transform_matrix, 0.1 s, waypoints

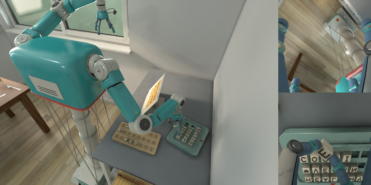R 191 -639 83, -1 -8 -100, 49 -87 7, 19, tips 0 -16 123, 94 0 110, 0 17 123, -95 0 110. L 418 -16 568, 0 0 -100, 0 -100 0, 126, tips 0 73 123, 73 0 123, 0 -73 123, -73 0 123. Base. Camera -476 -656 894, 70 30 -65, 39 -92 0
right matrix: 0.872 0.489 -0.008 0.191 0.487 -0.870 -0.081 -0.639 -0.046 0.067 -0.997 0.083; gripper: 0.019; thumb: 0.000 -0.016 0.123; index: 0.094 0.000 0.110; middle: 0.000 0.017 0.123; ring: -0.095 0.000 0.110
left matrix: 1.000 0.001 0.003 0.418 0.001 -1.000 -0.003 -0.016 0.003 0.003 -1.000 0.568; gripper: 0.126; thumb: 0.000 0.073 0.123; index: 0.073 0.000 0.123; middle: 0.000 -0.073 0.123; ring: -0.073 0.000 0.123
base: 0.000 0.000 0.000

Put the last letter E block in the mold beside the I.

right matrix: 0.960 0.279 -0.018 0.215 0.276 -0.955 -0.105 -0.670 -0.047 0.095 -0.994 0.082; gripper: 0.005; thumb: 0.000 -0.014 0.123; middle: 0.000 0.014 0.123
left matrix: 1.000 0.001 -0.001 0.419 0.001 -1.000 -0.003 -0.016 -0.001 0.003 -1.000 0.568
